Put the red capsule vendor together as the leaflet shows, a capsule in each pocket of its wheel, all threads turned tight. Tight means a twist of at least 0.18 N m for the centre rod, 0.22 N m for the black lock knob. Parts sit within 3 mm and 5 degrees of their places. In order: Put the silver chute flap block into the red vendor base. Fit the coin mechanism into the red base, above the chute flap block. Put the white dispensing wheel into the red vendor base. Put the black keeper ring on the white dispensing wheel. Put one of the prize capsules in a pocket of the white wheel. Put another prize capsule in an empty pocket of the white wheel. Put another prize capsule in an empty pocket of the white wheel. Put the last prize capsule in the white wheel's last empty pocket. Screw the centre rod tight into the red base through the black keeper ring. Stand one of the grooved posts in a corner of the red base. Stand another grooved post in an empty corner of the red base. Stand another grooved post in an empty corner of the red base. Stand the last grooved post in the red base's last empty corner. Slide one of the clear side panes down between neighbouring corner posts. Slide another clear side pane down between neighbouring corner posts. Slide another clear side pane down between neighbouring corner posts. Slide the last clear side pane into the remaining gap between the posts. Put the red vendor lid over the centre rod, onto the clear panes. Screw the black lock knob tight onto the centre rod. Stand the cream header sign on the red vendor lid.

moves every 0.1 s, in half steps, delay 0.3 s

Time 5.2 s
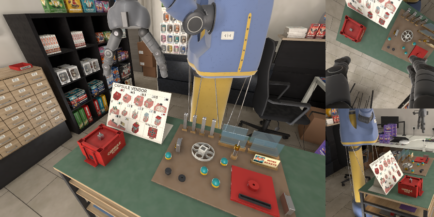C534 R476537365501600501600499498152t500408677i515590678m485590678e441422465

R503458502e498466496
R503458502e498466496
R503458502e498466496
R502458504e498466496
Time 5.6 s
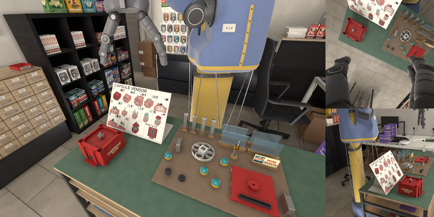C534 R476527365501600501600499498152t500408677i515590678m485590678e440413465

R502458504e497466498
R503458502e498466496
R503458502e496466495
R503464502e494468494
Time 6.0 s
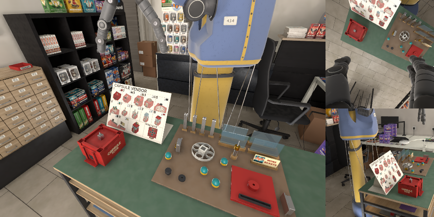C534 R476519365500600501600500498152t500408677i515590678m485590678e440405465

R503472502e493472493
R502482504e494486494
hold
hold
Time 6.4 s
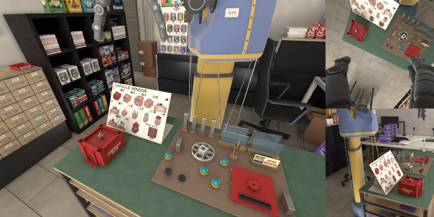C534 R476511365500600501600500498152t500408677i515590678m485590678e440396465

hold
hold
R505496503
hold
R502496504
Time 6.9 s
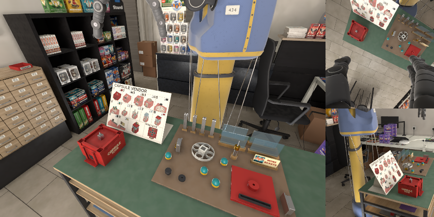C534 R476510365501600501600499498152t500408677i515590678m485590678e440394465

R499496504
R494496506500502500500
R489496509498504499500
R487496513498504499500
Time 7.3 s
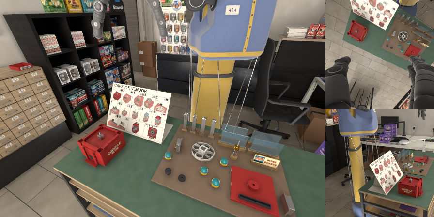C534 R476510365501600501600499498152t500408677i515590678m485590678e440394465

R483498515498504499500e490506515
R480498515498504499500
R477498516498506499500
R473500518498506499500
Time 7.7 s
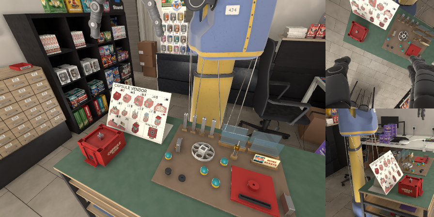C534 R473510366501600500600499496152t500408677i515590678m485590678e438395468

R472500520498506499500e481516528
R470502523497508498500e482516531
R470504523497508498500e478520533
R471506526497508498500e475524534
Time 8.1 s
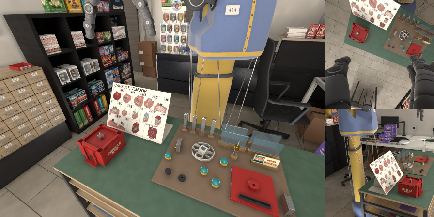C534 R467511370503600498600497492152t500408677i515590678m485590678e434397473

R469510528498508496500e474528535
R469510528498508496500e474530535
R471514529498508496500e474534535
R473518530499508494500e473536537
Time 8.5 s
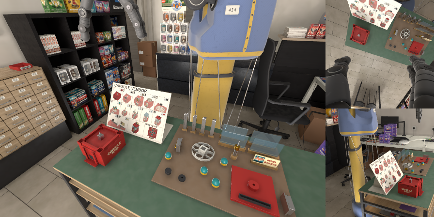C534 R460512375505600496599494486152t500408677i515590678m485590678e430401482

R474520531499508494500
R477522530499508494500
R481526528499508494500
R484530528499508494500
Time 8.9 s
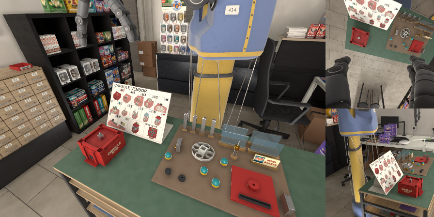C534 R453517380510599494597489480152t500408677i515590678m485590678e424408491

R488532525499506494500e475546534
R493534524498506492500
R498534525498506492500
R500536522500504493500e477558520
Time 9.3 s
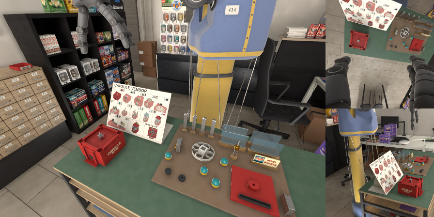C534 R448524386514599492595484474152t500408677i515590678m485590678e418418499

R505538518500504493500e477560516
R510540514498504492500e479562513
R515540513499502490500e481560511
R519538511501500491500e481560507
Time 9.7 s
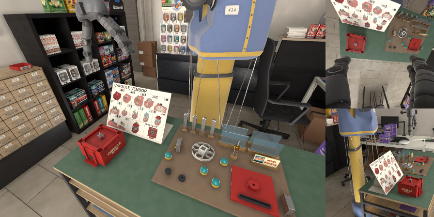C534 R448532390520597490593478471152t500408677i515590678m485590678e413429506

R522538507500500493500e483560503
R525536505500500493500e486558500
R528536505500500493500e487554501
R531534501498498492500e489554498
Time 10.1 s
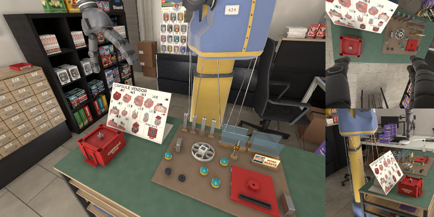C534 R451541392527596489591471470152t500408677i515590678m485590678e409442509

R534532499498498492500e491556492
R534530499500498493500e492550490
R536528497499496494500e496544485
R537526496499496494500e496544485
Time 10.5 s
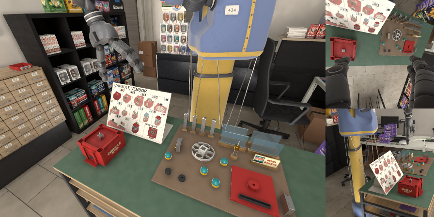C534 R457550392533594489589465471152t500408677i515590678m485590678e406455509

R537524496501496496500e494540484
R537522496501496496500e496532485
R535518495499496494500e496532488
R534516496499496494500
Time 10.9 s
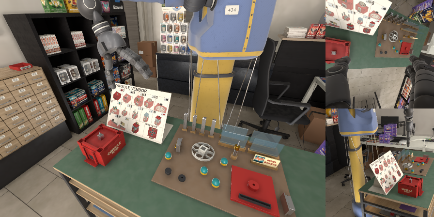C534 R464557391538592490588461473152t500408677i515590678m485590678e404466506

R533514493
R532516495499496497500
R529510496501496496500
R527508496
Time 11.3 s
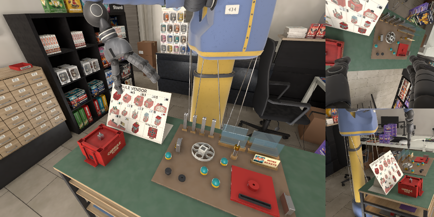C534 R471561390541591491587458476152t500408677i515590678m485590678e404473502

R524508497499498497500
R521504497498496499500
R517502500
R514502500500498500500
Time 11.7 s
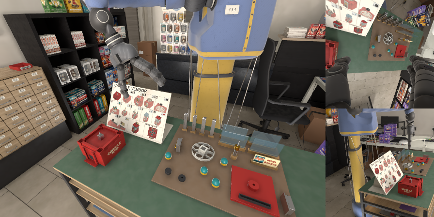C534 R477564388544590492587456477152t500408677i515590678m485590678e403478498

R512502501
R510498499
hold
hold
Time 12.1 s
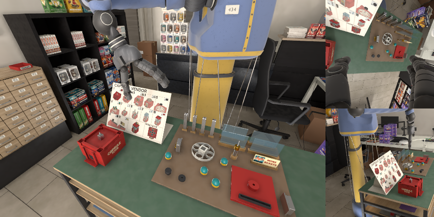C534 R480565387544589493587455479152t500408677i515590678m485590678e404481496

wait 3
R505496503
hold
hold
R503496502
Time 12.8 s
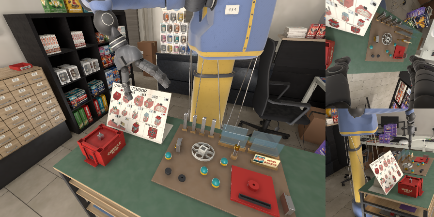C534 R481565387544589492587455479152t500408677i515590678m485590678e404482495

hold
R506498502
R509498501501498498500
R510500499
R513502499498498499500
R518502498498498499500
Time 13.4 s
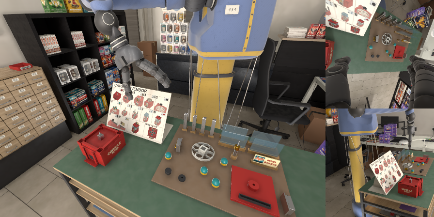C534 R481565387544589493587455479152t500408677i515590678m485590678e404482495

R521502497
R524504497500496500500
R526506498499496497500
R528506495499496497500e500504486
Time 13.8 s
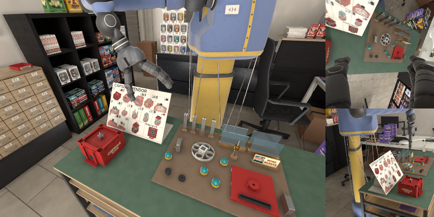C534 R484566386546589493587454481152t500408677i515590678m485590678e404484493

R532506495499494497500e502504479
R539504492498494499500e503512473
R542506492498494499500e503512473
R539506492499494497500e505514472
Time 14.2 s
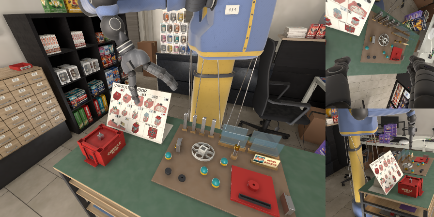C534 R489568385547588494587453483152t500408677i515590678m485590678e404487490

R540504491498492499500e506516470
R543506493498492499500e506512466
R547504491498492499500e507510464
R547502491500492500500e510514461
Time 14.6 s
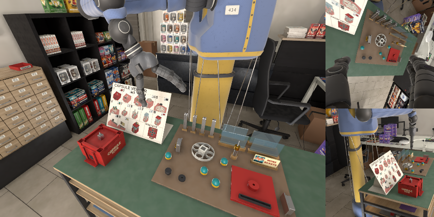C534 R497570383549587496587451488152t500408677i515590678m485590678e405490483

R551504493500490500500e511514459
R551502493497490501500e511506459
R551500493497490501500e511502459
R551500493499488502500e513504456
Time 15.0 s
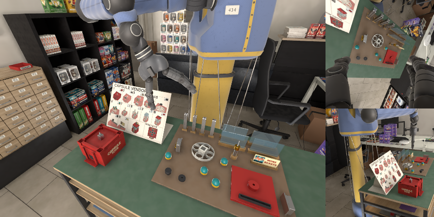C534 R507571380549587499587451494152t500408677i515590678m485590678e407493474

R551500493499488502500e514500454
R552498491498488503500e515494452
R551496493498488503500e517492449
R549496495497488505500e517490453
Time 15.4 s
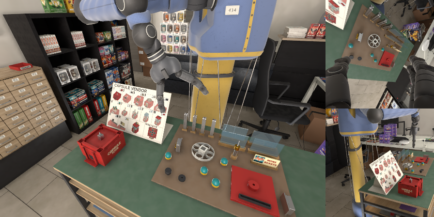C534 R518572378548588502588452502152t500408677i515590678m485590678e410495464

R547496495497488505500e519484450
R544494496497488505500e520486453
R541494496496488507500e521480451
R540494498497488508500e521476454
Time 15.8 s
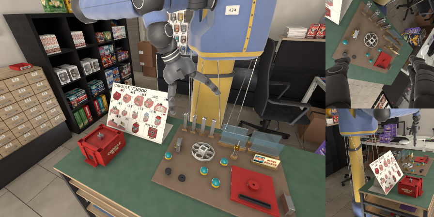C534 R528572376545589505588455511152t500408677i515590678m485590678e414493451

R537492496497488508500e523474451
R534492496497488508500e523470451
R530492498496488509500e523468455
R526490498496488509500e522464460
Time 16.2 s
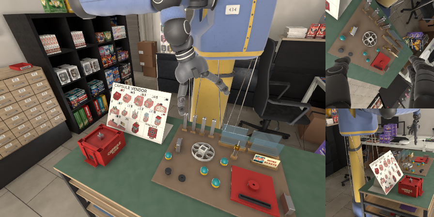C534 R536571375540591507589459521152t500408677i515590678m485590678e419489440

R523492498496488509500e523460462
R521490497495490511500e522462464
R518490498495490511500e528462466
R514490497497490512500e524460468
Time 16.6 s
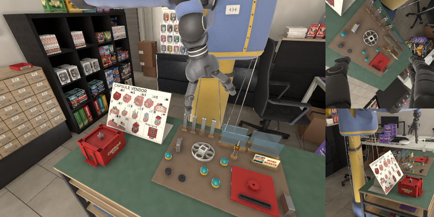C534 R542571374533594508589466530152t500408677i515590678m485590678e424481429

R509488497497492512500e525456471
R507490497497492512500e522458474
R507490497495492511500e523462477
R504490498495492511500e519460482
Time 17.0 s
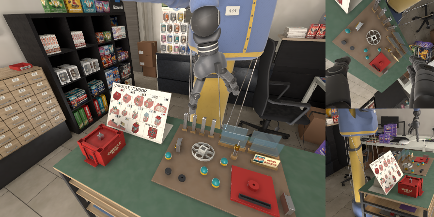C534 R544569373524597507589475538152t500408677i515590678m485590678e431472421

R501488498495494511500e524460482
R499488497497494512500e521462483
R498488496498494511500e519464486
R498488496496496509500e516466491
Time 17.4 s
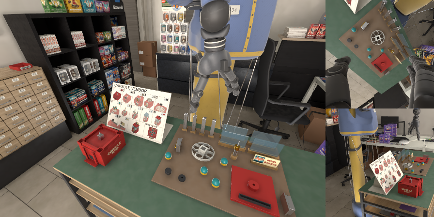C534 R545568371516599505588483544152t500408677i515590678m485590678e436462415

R497488498496496509500e516470491
R497488498497496508500e514472493
R497490498497496508500e513474495
R497490498497496508500e511480495
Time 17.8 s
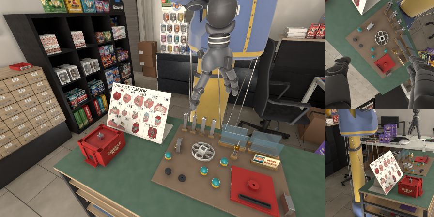C534 R543566370509600503588491547152t500408677i515590678m485590678e441453411

R496492499498498506500e508480498
R497492498498498506500e507484497
R499494502e507492497
R499494502498500503500e502492501
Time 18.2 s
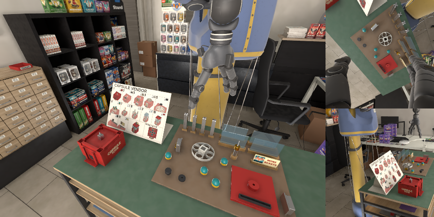C534 R542564369503600501587496550152t500408677i515590678m485590678e445447409

hold
hold
R503496502
hold
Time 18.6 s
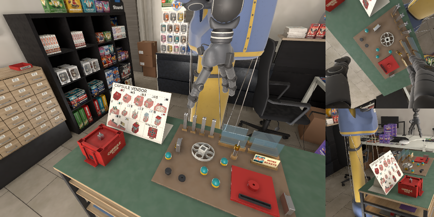C534 R541563369500600500586500550152t500408677i515590678m485590678e446444409

hold
hold
R511492498
R521490490500498500500t500504500i500496500m500496500
R535502480501498503500t500512500i500488500m500488500
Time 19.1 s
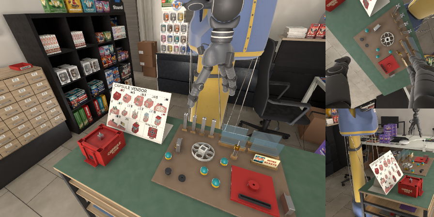C534 R541563368500600500586500550152t500408677i515590678m485590678e447443409

R548518472502496504500
R561534464503494502500t500510499i500490499m500490499e562512443
R567548458503492502500t500508499i500490499m500490499
R571556456504490505500t500507500i500489500m500489500
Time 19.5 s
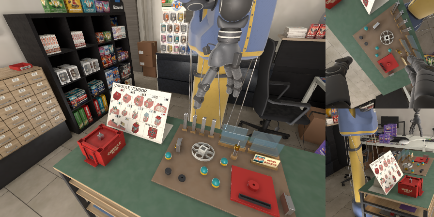C534 R546564365499600501586500551143t500416677i515582679m485582679e451443404

R572562457504488508500t500506500i500488500m500488500
R574564458504486508500t500506500i500487500m500487500
R572564457504484508500t500507500i500488500m500488500e606534439
R572564457504484508500t500508500i500488500m500488500e613534443
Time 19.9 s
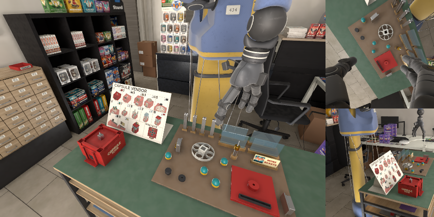C534 R560575355496600505582501557120t500426677i515569678m485569678e468446389

R572564457506484509500t500508500i500488500m500488500
R572566457504484508500t500509500i500488500m500488500
R572568457503484509500t500509500i500488500m500488500
R571566459503484509500t500510500i500495500m500495500
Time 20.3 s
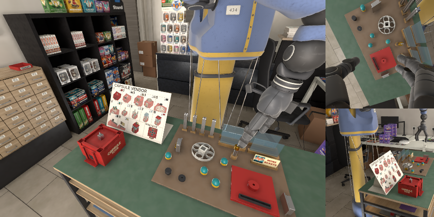C534 R576590345489599510575502567097t500435677i515554678m485554678e493454375

R572564457503484509500t500510500i500495500m500495500
R569566458503484509500t500511500i500497500m500497500e630552482
R569568458503484509500t500502500i500499500m500499500e639556490
R569568458501484510500t500507499i500492499m500492499
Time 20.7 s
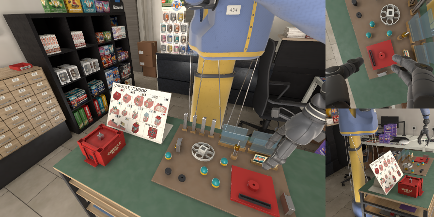C534 R591605335481597513566503575075t500446677i515543678m485543678e520465365

R567568461499486509500t500503500i500499500m500499500
R561566464500490507500t500505500
R551566467499492504500t500504500i500499500m500499500
R540560476498494503500t500503500i500501500m500501500
